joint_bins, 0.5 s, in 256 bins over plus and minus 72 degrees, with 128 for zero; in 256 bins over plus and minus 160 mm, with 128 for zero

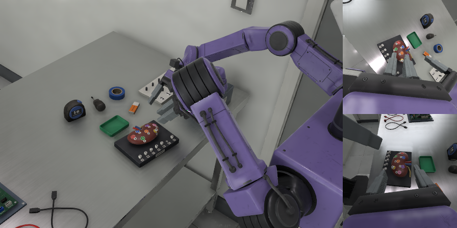R joints 113 2 11 62 -151 77 -150, 614 -34 113, -6 82 -57, 98 16 12, 72. L joints 130 -2 49 96 69 82 117, 545 35 156, 54 36 -76, 73 -66 20, 20. Torso joints 710. Camera -84 771 981, 48 -60 -64, -73 -67 8

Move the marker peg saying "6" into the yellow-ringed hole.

131 127 125 129 129 132 126 197 128 128 128 128 128 128 128 55 128
